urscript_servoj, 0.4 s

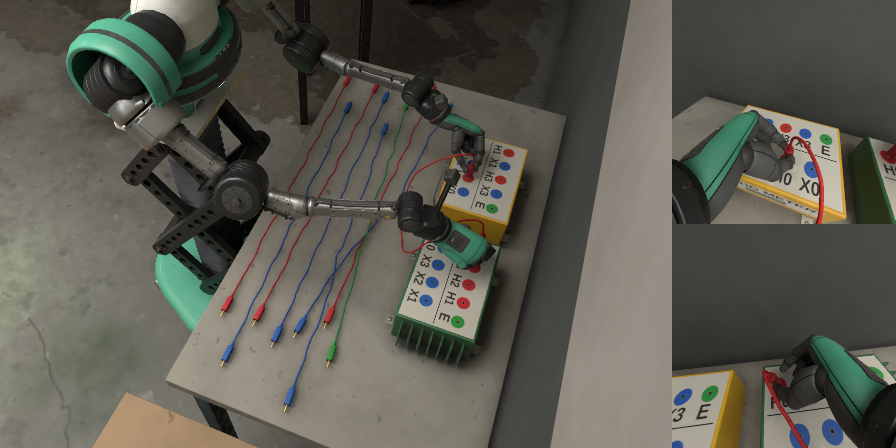R joints 49 7 -28 50 23 -40 54, 721 -83 135, 26 56 -78, 91 -41 1, 10, tips 15 29 124, 15 64 125, 7 44 71, -10 40 66, -22 39 60. L joints 28 12 -20 81 8 -51 68, 649 124 135, 36 -54 -76, -84 -55 -1, 1, tips 16 -35 124, 16 -58 126, 6 -45 63, -10 -43 56, -22 -41 51. Torso joints 351. Base. Camera 667 -858 1209, -19 54 -82, 94 35 1
servoj([0.8565, 0.1175, -0.4900, 0.8668, 0.4027, -0.6962, 0.9437]) # right
rq_move(227) # right
set_thumb([0.015, 0.029, 0.124]) # right
set_index([0.015, 0.064, 0.125]) # right
set_middle([0.007, 0.044, 0.071]) # right
set_ring([-0.010, 0.040, 0.066]) # right
set_little([-0.022, 0.039, 0.060]) # right
servoj([0.4947, 0.2080, -0.3506, 1.4187, 0.1461, -0.8882, 1.1851]) # left
rq_move(252) # left
set_thumb([0.016, -0.035, 0.124]) # left
set_index([0.016, -0.058, 0.126]) # left
set_middle([0.006, -0.045, 0.063]) # left
set_ring([-0.010, -0.043, 0.056]) # left
set_little([-0.022, -0.041, 0.051]) # left
set_torso([0.351])
set_base([0.000, 0.000, 0.0000])

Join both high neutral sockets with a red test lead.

servoj([0.8611, 0.1054, -0.4895, 0.8711, 0.3670, -0.7216, 0.9850]) # right
set_middle([0.007, 0.044, 0.074]) # right
set_ring([-0.010, 0.041, 0.066]) # right
servoj([0.4953, 0.2071, -0.3517, 1.4114, 0.1464, -0.8873, 1.1842]) # left
rq_move(255) # left
set_thumb([0.017, -0.049, 0.119]) # left
set_index([0.018, -0.045, 0.121]) # left
set_little([-0.021, -0.041, 0.052]) # left
